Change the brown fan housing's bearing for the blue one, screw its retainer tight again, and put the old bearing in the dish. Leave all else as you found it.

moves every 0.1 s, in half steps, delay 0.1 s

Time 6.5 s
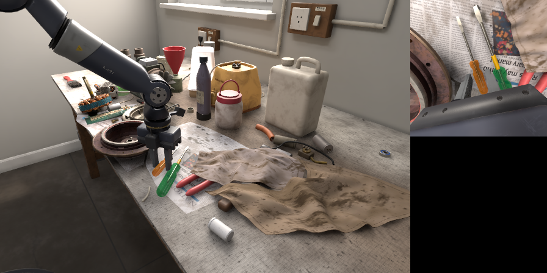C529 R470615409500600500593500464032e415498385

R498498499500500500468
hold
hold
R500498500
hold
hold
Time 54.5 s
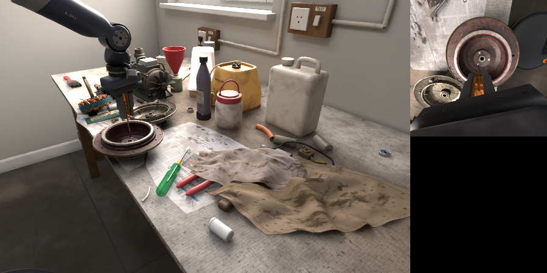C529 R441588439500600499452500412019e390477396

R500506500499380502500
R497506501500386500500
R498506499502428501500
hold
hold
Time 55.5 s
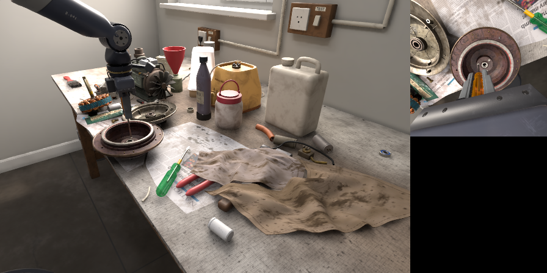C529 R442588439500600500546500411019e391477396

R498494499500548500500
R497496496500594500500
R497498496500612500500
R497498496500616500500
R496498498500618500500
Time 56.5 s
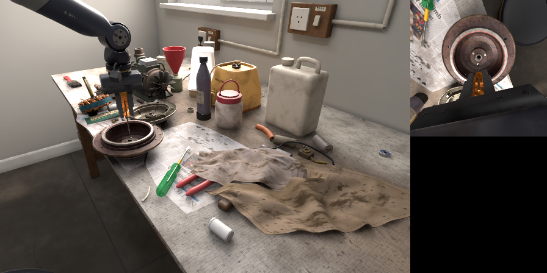C529 R441588439500600500403500476019e390477396

R498498499500620500500
R497498501500618500500
R499498502500620500500
R500498500500620500500
R501500498500618500500
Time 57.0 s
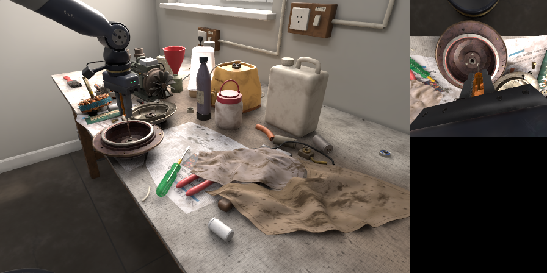C529 R440588440500600500428500570019e390477396

R501498498500618500500
R500498500500618500500
R500498500500616500500
R500498500500618500500
R501498498500618500500
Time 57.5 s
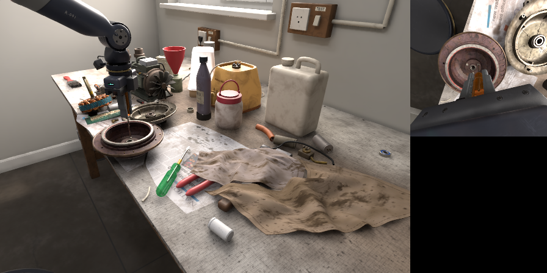C529 R441588440499600500542500591019e390477396

R501498498500618500500
R501500498501618498500
R501498498499618497500
R500498496500618500500
R500498496500618500500
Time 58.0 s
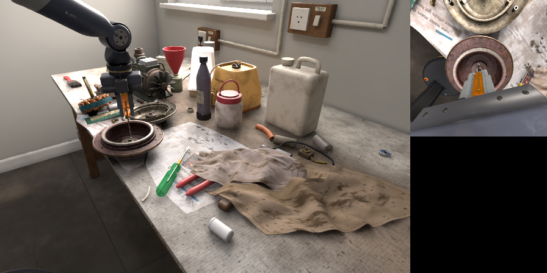C529 R441588440500600500599500512019e390477396

R500500496500608500500
R499504497500568500500
R499508497500516500500
R498506499500456500500
R497506501500406500500
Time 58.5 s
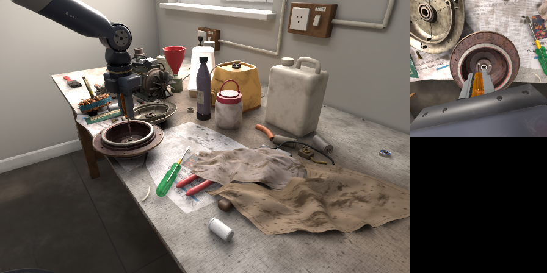C529 R441588440500600500582500443019e391478396

R497506501500384500500
R497506501502380501500
R497506501502380501500
R497506501502380501500
R497506501502380501500
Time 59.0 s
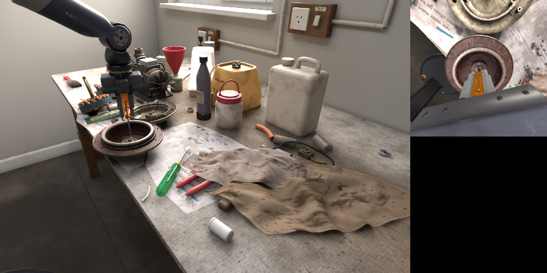C529 R441588440500600499587500549019e391478397

R496506498502380501500
R496506498502378501500
R496506498502378501500
R496506500501380503500
R496506498501380503500
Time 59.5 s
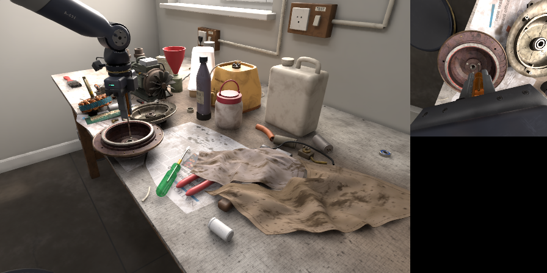C529 R441588440501600499494501600019e390477397

R496506498501380503500
R497506496502378501500
R496506498502378501500
R498506499499378502500
R498506499499380502500
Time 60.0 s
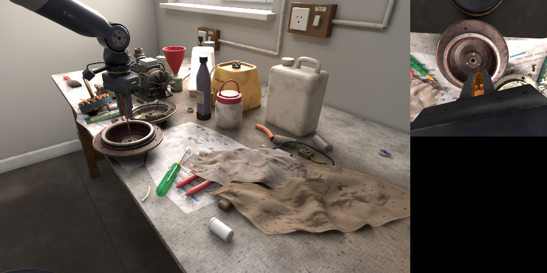C529 R441588439501600500408501538019e390477396

R499506497502380501500
R499506497502380501500
R501506498501380503500
R500506500499380502500
R500506500502378501500
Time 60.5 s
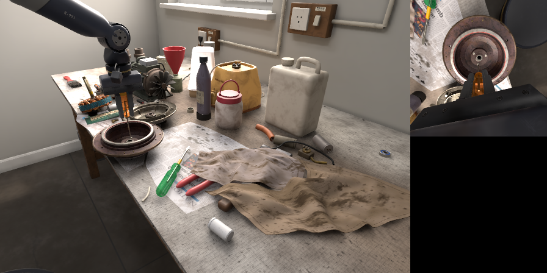C529 R441588439500600499425499434019e391477396

R498506499502378501500
R498506499502378501500
R497506501502380501500
R497506501502388501500
R497506501501428503500
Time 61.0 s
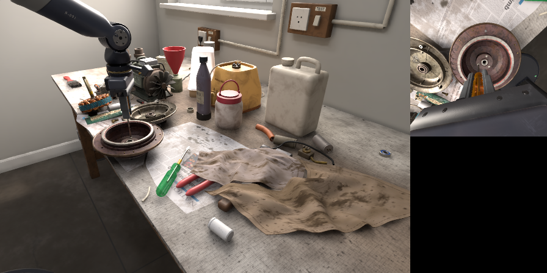C529 R441588439500600500517500401019e391477396

hold
hold
R498506499502498501500
hold
R498500499
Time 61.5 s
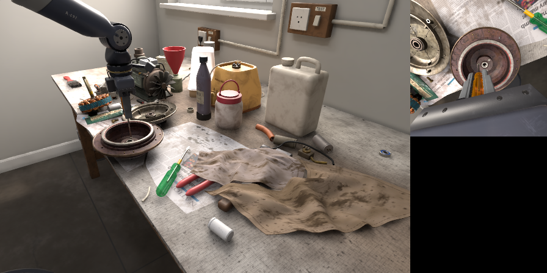C529 R442588439500600500546500411019e391478396

R496496498500506500500
R496496498500548500500
R497496496500594500500
R497496496500614500500
R499498497500616500500
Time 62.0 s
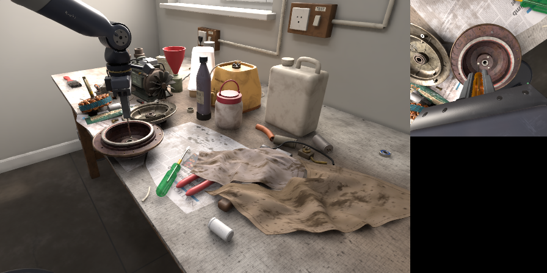C529 R441588439500600500511500401019e390477396

R498498499500618500500
R496498498500618500500
R496498498500618500500
R498498499500618500500
R498498499500616500500
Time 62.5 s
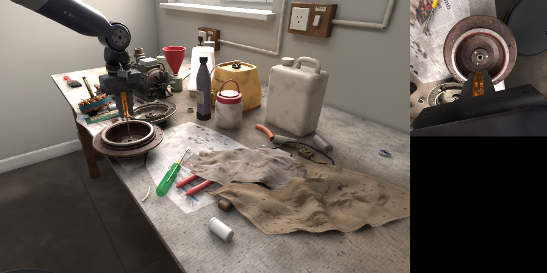C529 R441588439500600500410500456019e390477396

R498498499500616500500
R498498499500620500500
R498498499500620500500
R498498499500616500500
R498500499500618500500
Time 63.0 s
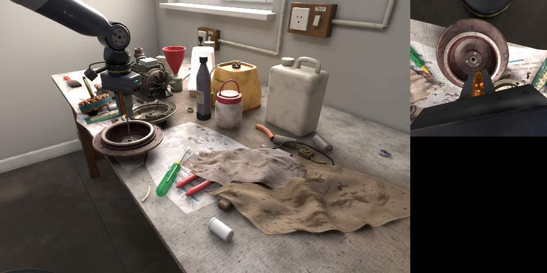C529 R440588440500600500421500562019e390477396

R500500500500618500500
R500498500500618500500
R500498500500618500500
R500498500500618500500
R501498498500618500500
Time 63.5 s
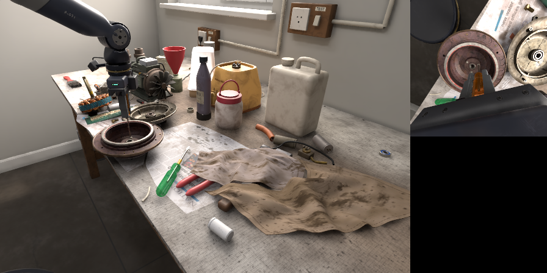C529 R441588440500600500521500598019e390477396

R501498498500620500500
R501498498500620500500
R501498498500618500500
R502498496501618498500
R502498496501618498500
